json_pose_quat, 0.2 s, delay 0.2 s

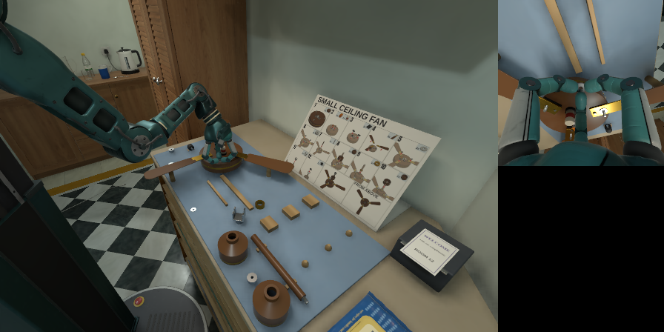R 364 334 86, -3 -3 -100, -94 35 2, 12, tips 0 -14 136, 13 7 137, -12 7 136. Base. Camera 441 -378 566, 3 81 -58, 100 -6 -2
{"arm": {"position": [0.364, 0.334, 0.086], "rotation": [0.024, 0.571, -0.821, 0.003], "gripper": 0.012, "thumb": [0.000, -0.014, 0.136], "index": [0.013, 0.007, 0.137], "middle": [-0.012, 0.007, 0.136]}, "base": [0.000, 0.000, 0.000]}

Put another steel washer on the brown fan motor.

{"arm": {"position": [0.418, 0.393, 0.091], "rotation": [0.007, 0.634, -0.773, 0.000], "gripper": 0.000, "thumb": [0.000, -0.011, 0.134], "index": [0.008, 0.004, 0.133], "middle": [-0.008, 0.004, 0.133]}}
